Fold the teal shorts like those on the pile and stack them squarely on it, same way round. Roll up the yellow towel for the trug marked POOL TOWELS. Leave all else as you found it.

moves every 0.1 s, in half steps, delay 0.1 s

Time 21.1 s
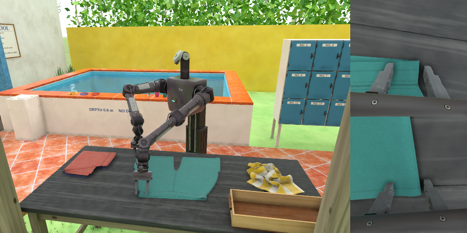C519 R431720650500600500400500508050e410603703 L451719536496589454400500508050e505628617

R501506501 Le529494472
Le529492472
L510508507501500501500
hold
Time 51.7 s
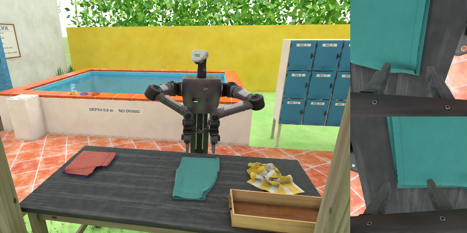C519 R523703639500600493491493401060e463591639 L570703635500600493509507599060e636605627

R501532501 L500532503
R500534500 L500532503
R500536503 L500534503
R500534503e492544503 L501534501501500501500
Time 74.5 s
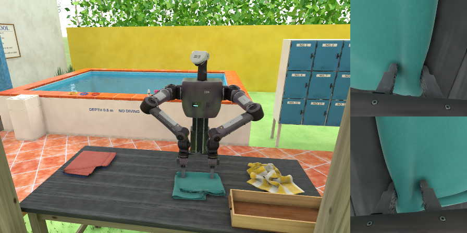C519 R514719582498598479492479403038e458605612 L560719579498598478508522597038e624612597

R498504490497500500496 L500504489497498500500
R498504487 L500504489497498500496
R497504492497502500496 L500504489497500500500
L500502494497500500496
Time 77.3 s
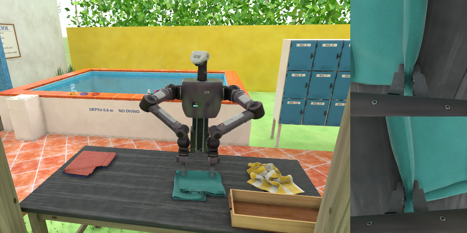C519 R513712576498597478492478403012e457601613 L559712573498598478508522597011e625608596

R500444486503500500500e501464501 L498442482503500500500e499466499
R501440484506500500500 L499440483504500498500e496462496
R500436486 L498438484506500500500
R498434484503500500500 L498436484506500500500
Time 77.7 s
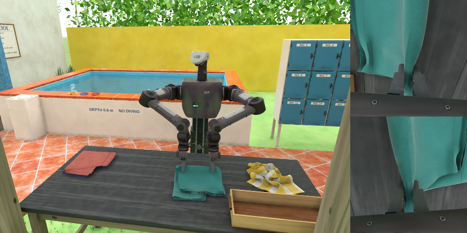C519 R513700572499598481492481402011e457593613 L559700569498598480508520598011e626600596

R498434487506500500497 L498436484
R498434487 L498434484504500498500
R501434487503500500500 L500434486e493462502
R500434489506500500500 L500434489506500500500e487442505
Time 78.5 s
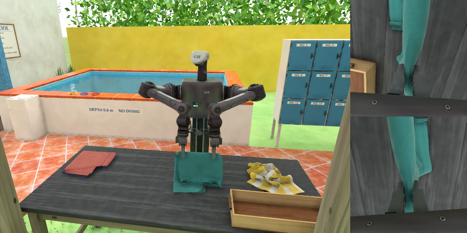C519 R512671566499599487492487401011e457579616 L558672562499599488509512599011e623579598

R501448496503500500500e516460507 L501448496503500500500e492472509
R500454497503500500500e514468505 L503454497503500500500e488470510
R500458497503500500500e513478504 L501458499503500500500e486468512
R500466497503500500500e514478502 L499464499503500500500e488476507
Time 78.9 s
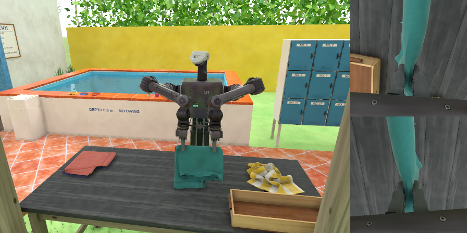C519 R512660564499599490492490401011e459571618 L558660560499599490509510599011e622571601

R500480500e511486500 L500480500e490490502
Re507496498
hold
hold
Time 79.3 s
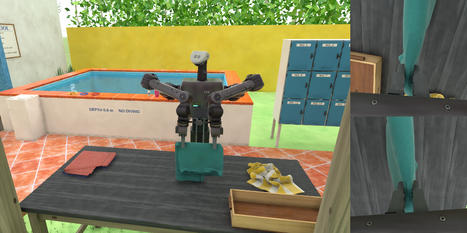C519 R512656564499600491492491401011e460568619 L558656560499600491509509599011e621567602

hold
hold
hold
R502498504 L503498503
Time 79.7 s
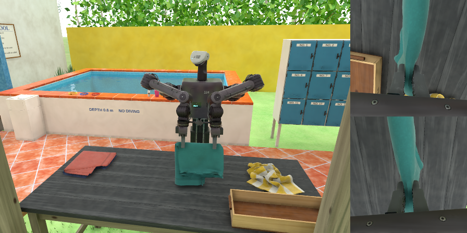C519 R512656564499600491492491401011e460568619 L558656560499600491509509599011e621567602

hold
hold
hold
hold
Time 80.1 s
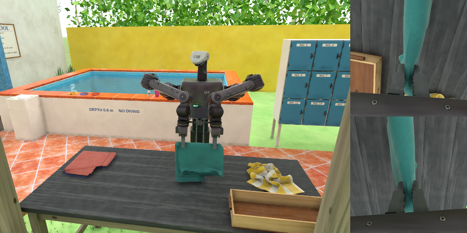C519 R513656564499600491492491401011e460568619 L558656560499600491509509599011e621567602

hold
hold
hold
hold
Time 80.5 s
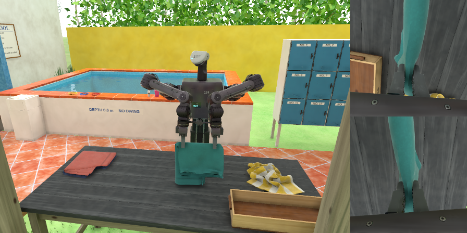C519 R513656564499600491492491401011e460568619 L558656560499600491509509599011e621567602

hold
hold
hold
hold
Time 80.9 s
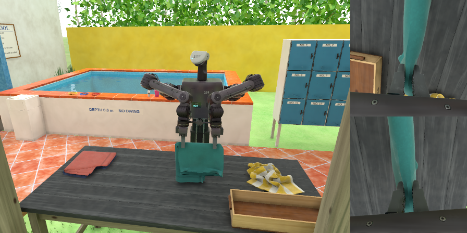C519 R513656564499600491492491401011e460568619 L558656560499600491509509599011e621567602

hold
hold
hold
hold
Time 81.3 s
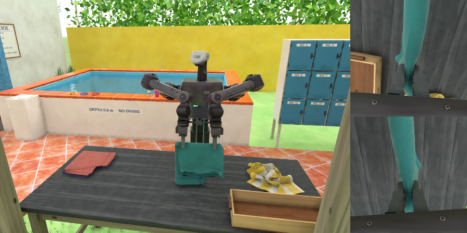C519 R513656564499600491492491401011e460568619 L558656560499600491509509599011e621567602

hold
hold
hold
hold
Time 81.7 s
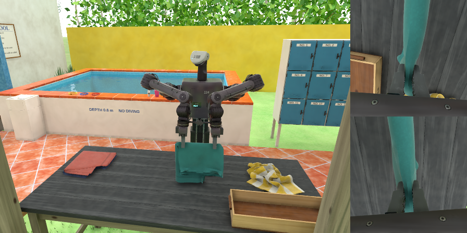C519 R513656564499600491492491401011e460568619 L558656560499600491509509599011e621567602

hold
hold
hold
hold
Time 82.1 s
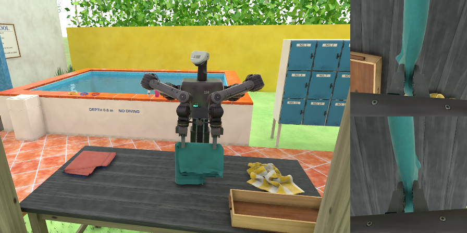C519 R513656564499600491492491401011e460568619 L558656560499600491509509599011e621567602

hold
hold
hold
hold
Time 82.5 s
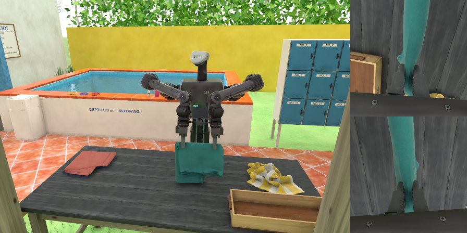C519 R513656564499600491492491401011e460568619 L558656560499600491509509599011e621567602

hold
hold
hold
R510494512500504500500 L510492507500502500500
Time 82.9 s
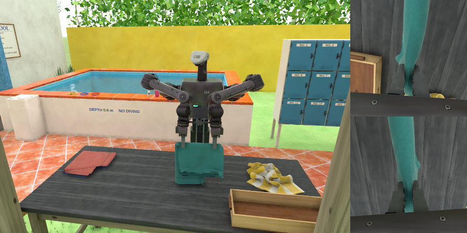C519 R513656564499600491492491401011e460568619 L558656560499600491509509599011e621567602

R521488522500508500500e514486500 L519488509500506500500
R528484526500508500500e520476502 L526484510500508500500
R532484527501508499500e520482499 L530484512501510499500
R532484530503510500500 L532484513501510499500
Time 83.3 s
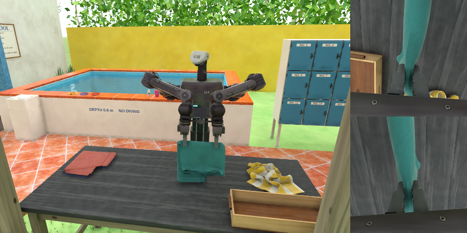C519 R516654567499600491488491401011e462565620 L561654561499600491512509599011e625566604

R534482531501512499500 L533484512503512500500
R538482533501514499500e523484499 L536484514503512500500e523484519
R541482535501514499500e531476502 L537482516501512499500e521472525
R542482540501512501500e530482500 L539480517501514499500e522478523
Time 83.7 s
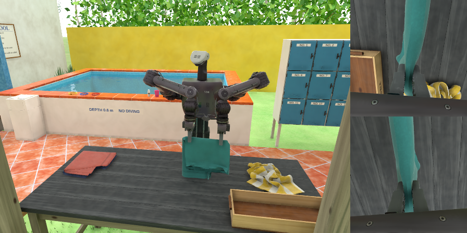C519 R524651573499600493479493403011e465562620 L569651563499600493521507598011e631563608

R545482540501514499500e527490495 L539482517501514499500e528490520
R547484538501516499500e528488496 L539484517501514499500e529494519
R547486538501514499500e537480502 L540486516501514499500e529496519
R548488542503514500500e537482502 L542486517501516499500e528498520
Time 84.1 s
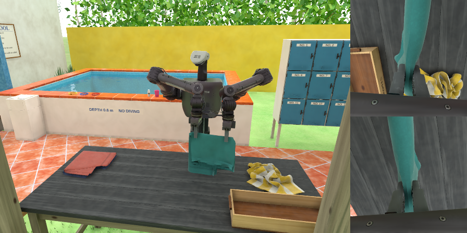C519 R534647581499600494468494405011e471558620 L577647566499600494531506595011e637560613

R550488544503516500500e535492495 L540488518501516499500e528498520
R551490542501516499500e534500490 L540490518501516499500
R549492541501516499500e534502490 L539492520503516500500
R549494541501516499500 L539494520503516500500
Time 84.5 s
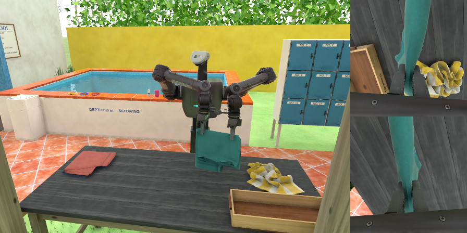C519 R545645590498600495457495410011e479555620 L587645570499600495543505590011e645560618

R551494539501516499500 L537494519503516497500
R549494538501516499500e544488503 L537494519503514497500
R548494539501514499500e544482508 L536494520501514499500
R547494541501514499500e541494503 L535494519500516500500
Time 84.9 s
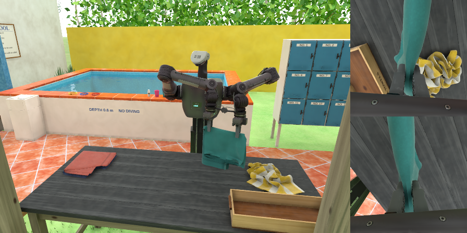C519 R557644598499600497446496416011e488554619 L596644573499600498553502585011e651560624

R547496538504514498500e538504497 L533494517501514499500
R545496534504514498500 L532496516503512497500
R542496531501514499500 L529496516501514499500
R539496531501512499500 L527496517501514499500
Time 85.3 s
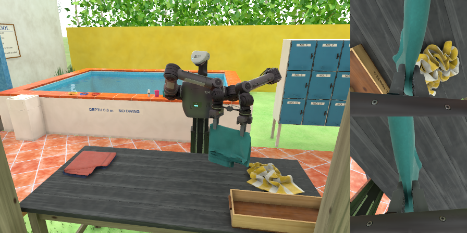C519 R568644606499600499437498422011e497554619 L604644577499600499562501578011e657562628

R538496533501510499500 L526496516501512499500
R535498530501510499500 L525496515501510499500
R533498526501510499500 L522498515501510499500
R528498523500510500500 L517498514500508500500
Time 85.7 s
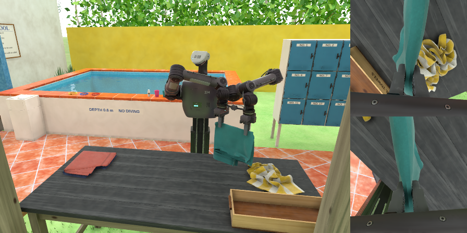C519 R577643612500600500431499428011e504555619 L610643580500600500570500572011e661564633

R523498519500508500500 L515496511500506500500
R513498512 L507496507
hold
hold
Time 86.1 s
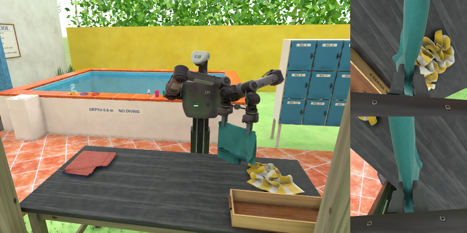C519 R583643616499600500427500432011e509556619 L614643582500600500573500568011e664565635

hold
hold
L500498503500502500500
Le497494500
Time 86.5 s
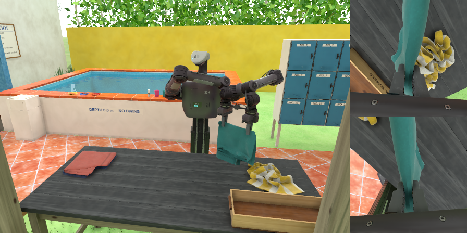C519 R582643615500600500427500432011e509556619 L613643581500600500573500569011e663565635

R496498504
R494498503
hold
hold
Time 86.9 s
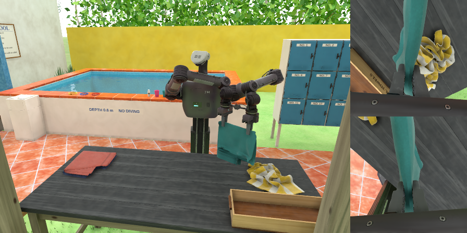C519 R582643616500600500427500432011e509556619 L614643581500600500573500568011e663565635

hold
hold
B500495496
B501485486
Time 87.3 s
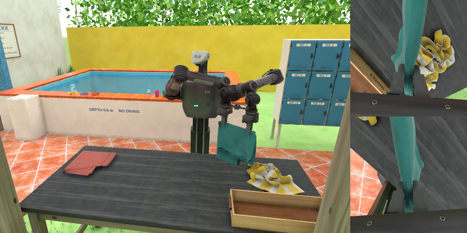C519 R582643616500600500427500432011e509556619 L614643581500600500573500568011e663565635

B501472475
B501461464
B501451455
B501444449
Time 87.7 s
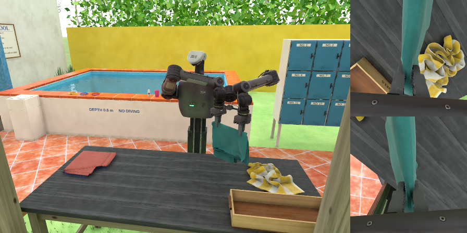C519 R567644614499600500422499437011e492556623 L596644578499600501578500563011e647564628

B500439445
B500437443
B500438443
B500442445
